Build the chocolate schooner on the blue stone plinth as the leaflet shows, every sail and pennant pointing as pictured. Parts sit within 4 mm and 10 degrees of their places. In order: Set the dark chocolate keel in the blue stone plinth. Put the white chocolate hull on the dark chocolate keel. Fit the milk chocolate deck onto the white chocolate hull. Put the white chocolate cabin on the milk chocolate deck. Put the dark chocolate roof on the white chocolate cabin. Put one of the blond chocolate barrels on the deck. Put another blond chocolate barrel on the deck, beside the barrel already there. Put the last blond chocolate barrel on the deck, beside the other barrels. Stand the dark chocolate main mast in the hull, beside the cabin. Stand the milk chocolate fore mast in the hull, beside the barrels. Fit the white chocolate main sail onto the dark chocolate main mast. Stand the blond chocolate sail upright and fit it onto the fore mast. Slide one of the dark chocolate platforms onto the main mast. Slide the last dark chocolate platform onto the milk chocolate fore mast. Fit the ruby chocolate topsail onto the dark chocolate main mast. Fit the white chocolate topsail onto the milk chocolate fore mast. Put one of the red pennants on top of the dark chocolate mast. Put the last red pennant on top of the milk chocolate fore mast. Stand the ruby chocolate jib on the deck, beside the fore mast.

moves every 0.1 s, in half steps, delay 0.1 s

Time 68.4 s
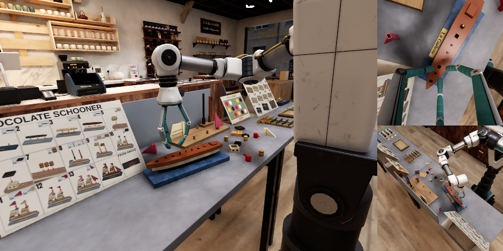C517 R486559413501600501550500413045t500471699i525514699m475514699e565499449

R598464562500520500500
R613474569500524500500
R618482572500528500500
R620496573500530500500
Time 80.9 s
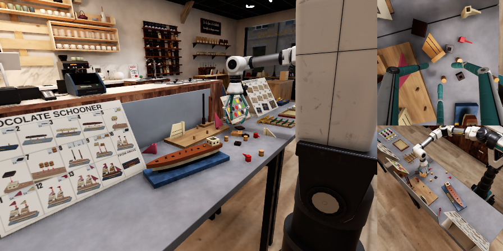C517 R562568505500600499500499400070t500459699i536521699m464521699e629483446

R570520615503526499500
R563520606503522499500
R556518595503518499500
R544516573503512499500
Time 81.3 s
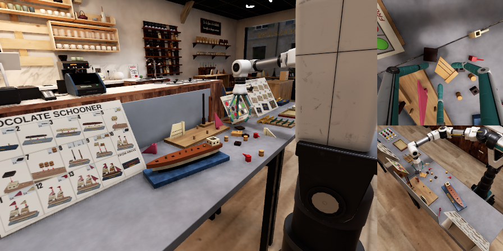C517 R574572524499600498486498401070t500459699i536521699m464521699e621486449

R532514554503510499500
R522518533
R514522518503506499500
R507522507
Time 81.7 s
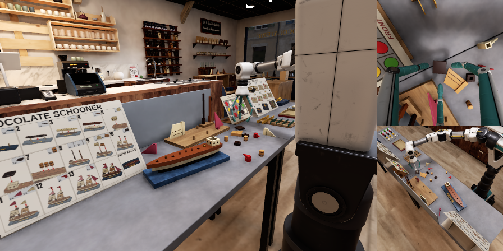C517 R578576532499600499482499402070t500459699i536521699m464521699e615488451

R503520499
R499510497
R498504496
hold
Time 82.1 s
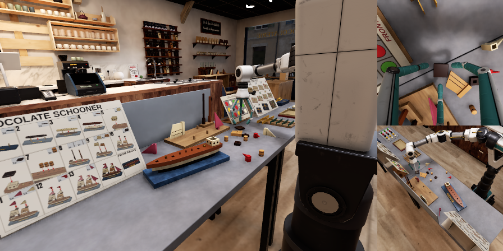C517 R579579533500600500481499402070t500459699i536521699m464521699e614489451

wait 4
R500494496
R502494494
hold
hold
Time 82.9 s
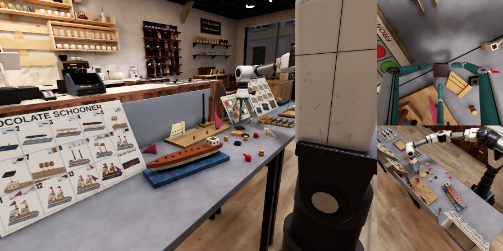C517 R579579533500600500481500402070t500459699i536521699m464521699e614489451

hold
R495504492501504498500
R495514490501508498500
R495528490
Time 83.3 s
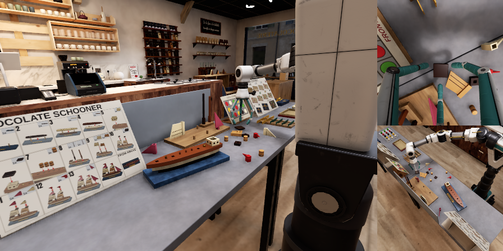C517 R578580532500600500479500402070t500459699i536521699m464521699e614489451

R496536491
R499536494
R499526494
R500514496
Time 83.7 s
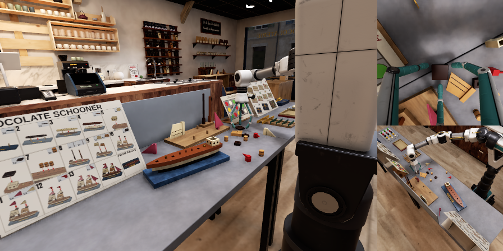C517 R578586532500600500477500403070t500459699i536521699m464521699e613492451

hold
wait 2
Rt500502500i498499500m502498500
Rt500504500i496498500m504497500
hold
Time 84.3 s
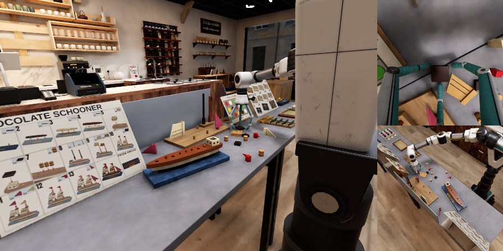C517 R578587532500600500477500403066t500460699i534520699m465520699e612493451

Rt500504500i496497500m504498500
Rt500504500i496497500m504498500
Rt500504500i496497500m504498500
Rt500504500i496498500m504498500
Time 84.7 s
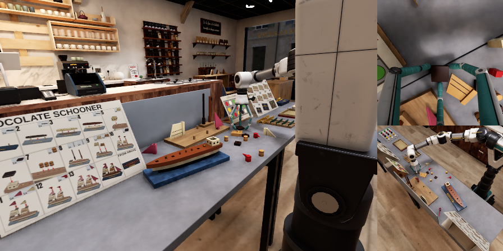C517 R578587532500600500477500403056t500465699i530517699m470517699e612493451

Rt500499500i499500500m504498500
Rm500500501
Rt500504500i494496499m505497499
Rt500510498i489493497m510494497
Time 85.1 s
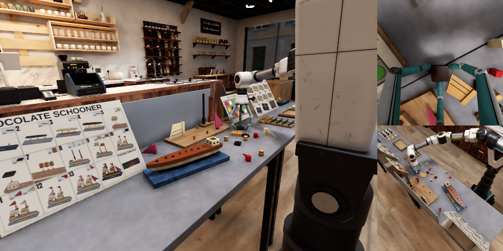C517 R578587532500600500477500403054t500465699i528517700m472516700e612493451

Rt500512498i485491496m514492496
R500494496
R500482496
R498468492502496501500
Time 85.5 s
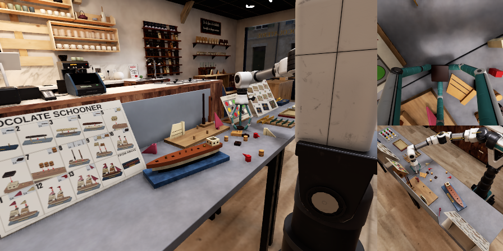C517 R578587532500600500477500403050t500467699i527516699m474515699e613492451

R489452479502488501500
R479446458500478500500
R461450431500468500500
R447456408500458500500
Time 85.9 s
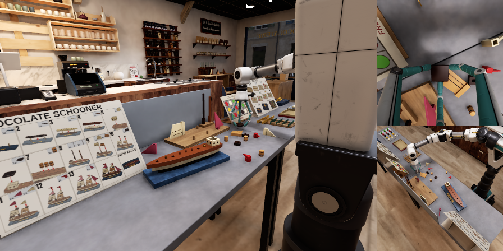C517 R575579526500600501488501401050t500467699i527516699m474515699e620489449

R438462392500450500500
R435462386498444499500
R433464385497438501500
R432464384497434501500
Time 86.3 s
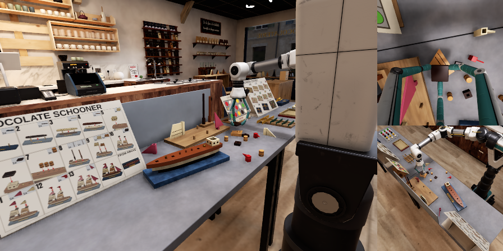C517 R564573508501600501519501402050t500467699i527516699m474515699e628485447

R433464385497430501500
R431464384498428499500
R433462385498426499500
R431462384497426501500
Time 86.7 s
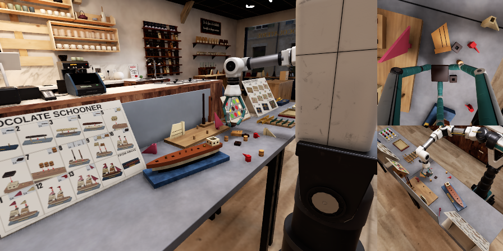C517 R552567489500600501558501419050t500467699i527516699m474515699e630483446

R433462385497426501500
R433464385497428501500e479498511
R433466385500430500500e474502512
R430464385500432500500
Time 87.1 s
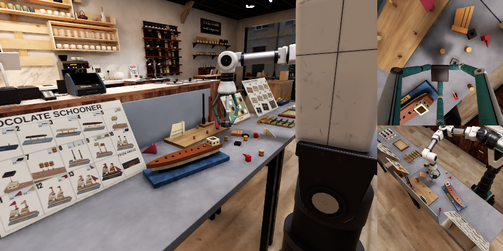C517 R541561469500600501587501450050t500467699i527516699m474515699e627483447

R433464385500436500500i487490496m512494497
R434466387498442499500
R440468396498450499500
R447472408498460499500
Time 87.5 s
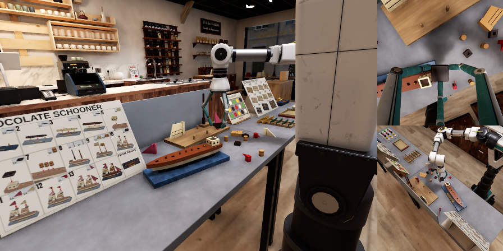C517 R528555449500600501599500487050t500467699i527516699m474516699e618486450

R459478427498470499500
R468486442500478500500
R478498460500482500500
R485510474500486500500
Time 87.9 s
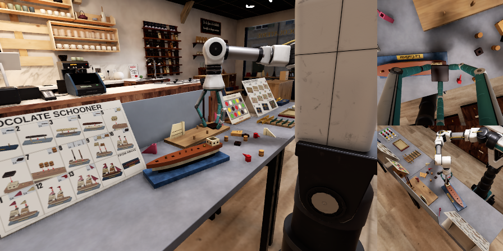C517 R523554440500600501600500501050t500467699i527516699m474516699e610488452

R492518486
R498518492
R500512496499498502500
hold
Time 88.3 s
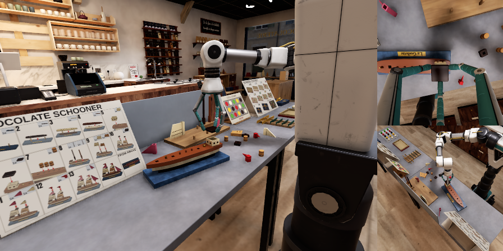C517 R522557438500600501600500504050t500467699i527516699m474516699e609490452

hold
hold
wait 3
R499498497501500498500t500511498m511494498
hold
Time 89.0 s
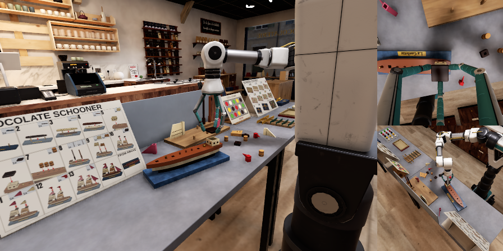C517 R522557439499600501600501504050t500467699i527516699m474516699e610490452

hold
hold
R501508498
R502518497
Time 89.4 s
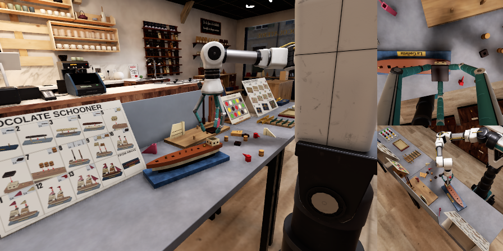C517 R522557439500600501600500504050t500467699i527516699m474516699e609490452

R504526498
R503524495
R502518497
R500510496
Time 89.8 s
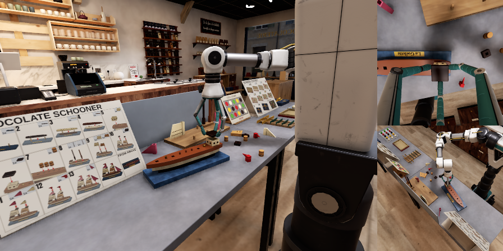C517 R523562438500600501600500504050t500467699i527516699m474516699e610491452

hold
hold
hold
R501498498498500499500
R502500497i486492496m510493497
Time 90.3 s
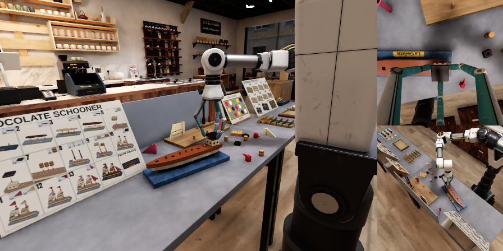C517 R523562438500600501600500504050t500467699i527516699m474516699e610492452

hold
R500502496
R500504496
R499506497i488490497m512494497
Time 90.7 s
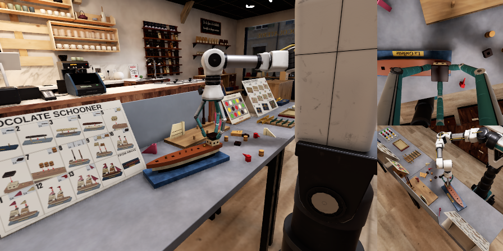C517 R523563438500600500600500504050t500467699i526517699m474515699e610492451

R499506497
R499506497
R499506497
R499506497
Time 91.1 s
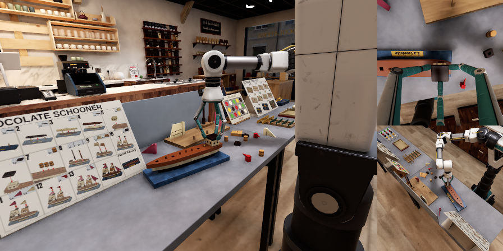C517 R523565438501600500600499504050t500467699i527516699m474516699e610492451

R499504497
R499502497
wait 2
Rt500505499i493495499m505497499
Rt500499500i500500501m500500501
Ri501500500m499500500
Rt500499500i501501500m499501500
Rt500498500i502501499m498501499
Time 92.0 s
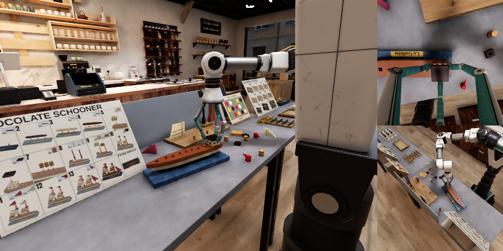C517 R523566438500600500600500504054t500466699i529518700m473517700e610493451

Rt500497500i502501500m498501500
Rt500495500i504502500m494503500
Rt500497500
Ri503501500
hold
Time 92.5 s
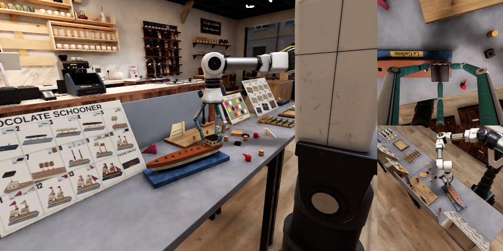C517 R523566438501600500600500504064t500461699i532520699m467519699e610493451

hold
Rt500500501
R501488498
R501474498500502500500
R508458498500504500500
R523452498500506500500
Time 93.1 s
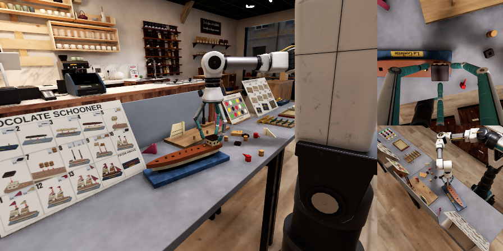C517 R523562438500600500600500503065t500461700i533520699m467520699e610492451

R552460500500512500500
R584478501500516500500
R613494505500522500500
R632504505500526500500
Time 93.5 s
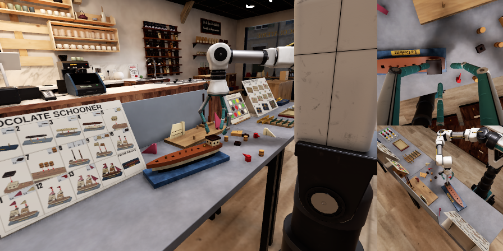C517 R535558439500600500600500495065t500461700i533520699m467520699e623486449

R638506506500528500500
R641506506500530500500
R636512505498532499500
R627520504498532499500
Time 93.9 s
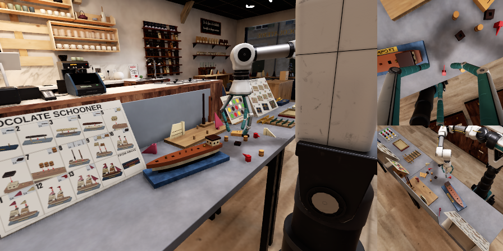C517 R556559441500600500598500480065t500461700i533520699m467520699e646471437

R608536502500530500500
R583554503500526500500
R557564500500520500500
R533568500500514500500
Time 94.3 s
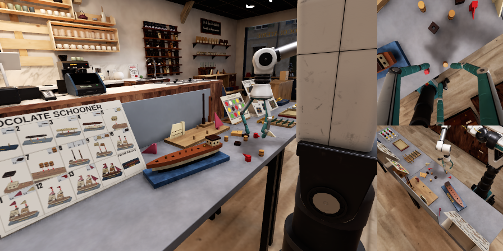C517 R574566441500600500593500463065t500461700i533520699m467520699e656461428

R517558499500510500500
R507542497
R501524498
hold
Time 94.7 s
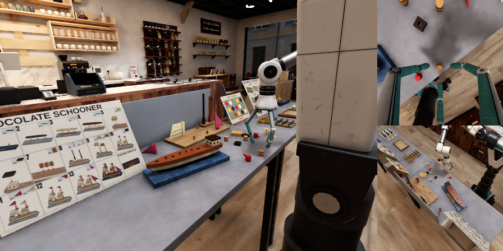C517 R577576442500600499591500458065t500461700i533520699m467520699e655462429

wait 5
R498498496
hold
hold
hold
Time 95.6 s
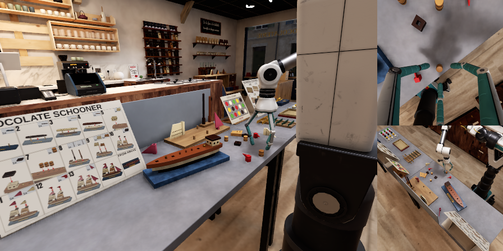C517 R577577442500600499591500458065t500461700i533520699m467520699e655463430

R498504496t500503500i498498500m502498500
R496514495501498498500t500509500i493496500m507496500
R493526496t500513500i490494500m510494500
R495534497t500512500i490494500m510494500
R498534496t500504499i495497499m505497499
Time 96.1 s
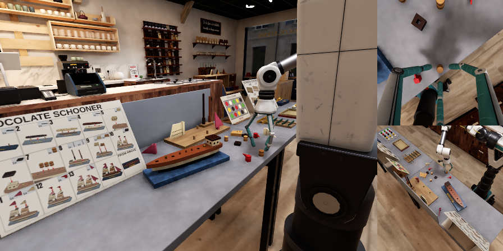C517 R576580441500600500591499459045t500472700i526515700m474515699e653465431

R499530497t500508497i490494497m510494497
R500518496t500501500i499500500m500500501
Rt500504500i496498500m503498500
Rt500497501i503502501m497502501
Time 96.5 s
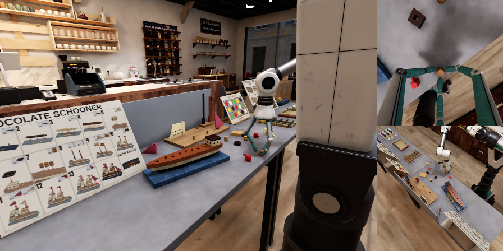C517 R576585441501600500591499459031t500478699i519511698m481511699e652467432

Ri501501501m499500500
Ri502501501
Rt500502501i499499501m501499501
Rt500508500i493496500m507497500
Rt500511500i490494500m510495500
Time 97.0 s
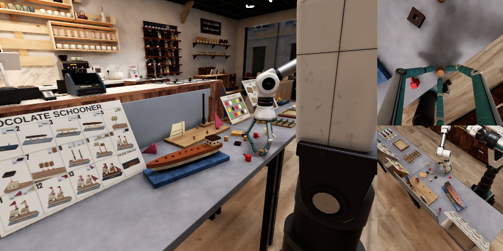C517 R576585441500600500591499459032t500478700i519511700m480511700e652467432

Rt500503499i496497499m504498499
Rt500506498i491495497m508495497
Rt500510496i487492494m513492494
R499494497i487493495m513493496
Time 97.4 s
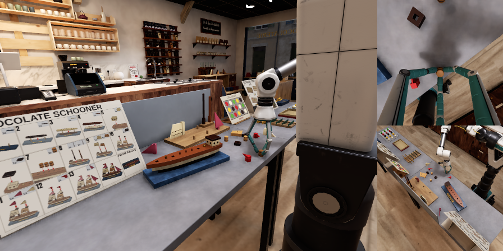C517 R576585441500600500591499459017t500485699i513507699m487507699e652467432

R499482497
R495466497502498501500
R478444493502494501500
R458428488500492500500
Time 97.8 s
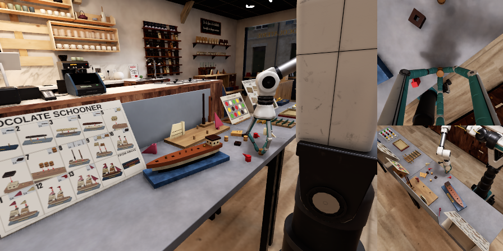C517 R576582441500600500591500459016t500486698i513507699m488507699e653466432

R427418480500488500500
R407416475500484500500
R393418471500480500500
R389424470500478500500e425562552
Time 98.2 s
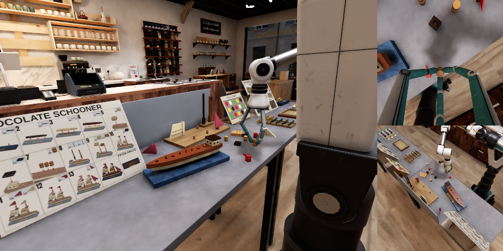C517 R564569438500600500594500466016t500486698i513507699m488507699e647471436

R383432469500478500500e404562558
R378442468500476500500e387562559
R372454467501474498500e373558559
R370466466501474498500
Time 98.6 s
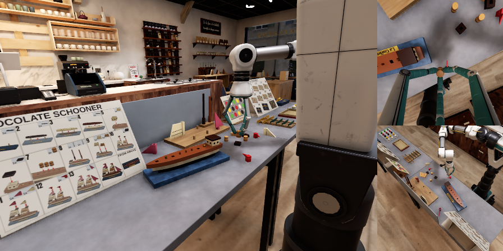C517 R544558434500600500598500480016t500486698i513507699m488507699e628483447

R369478465500476500500
R367490464500478500500
R372502467500480500500
R380512469502482501500
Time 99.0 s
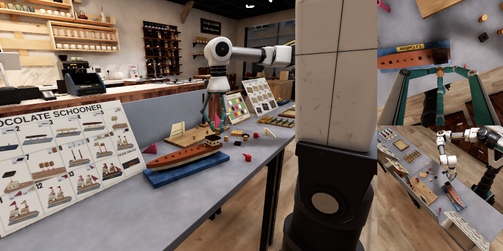C517 R521555428500600500600500494016t500486698i513507699m488507699e602492453

R399516472502486501500
R420518478502488501500
R447520483
R467526489501494503500
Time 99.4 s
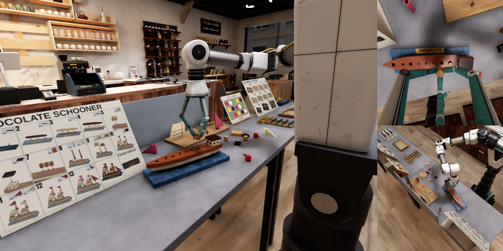C517 R504558424501600500600499502016t500486698i513507699m488507699e585496453

R484524495
R493520496
R497512498
R499506497
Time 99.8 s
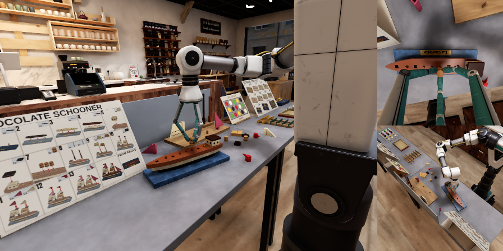C517 R501562423500600500600500504016t500486698i513507699m488507699e584498453

hold
hold
hold
hold
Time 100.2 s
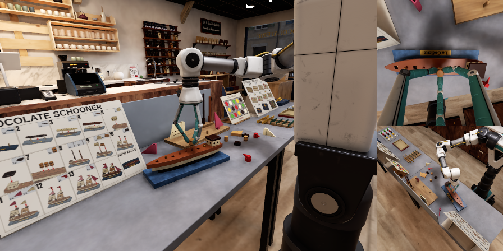C517 R501563423500600500600500504016t500486698i513507699m488507699e584498453

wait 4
R500498496499500497500t500508498m512493495
R499502497
R498504496499500497500
R497506498499500497500
R498506496
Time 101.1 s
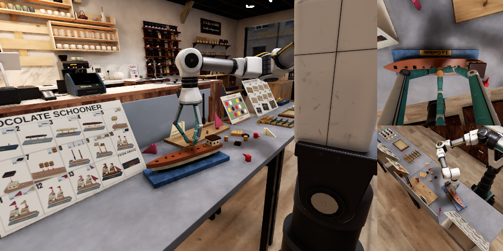C517 R501563423501600500600499504016t500486699i513507699m488507699e583499452

R499508497
R499508497
R499508497
R499506497
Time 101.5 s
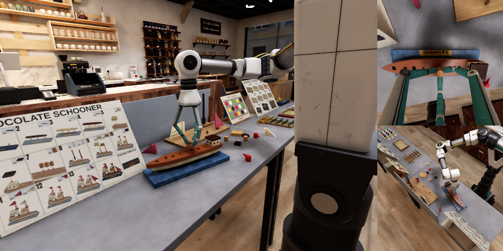C517 R501565423502600500600498504016t500486699i513507699m488507699e583499452

R500506496
R500506496
R502508497
R501510498
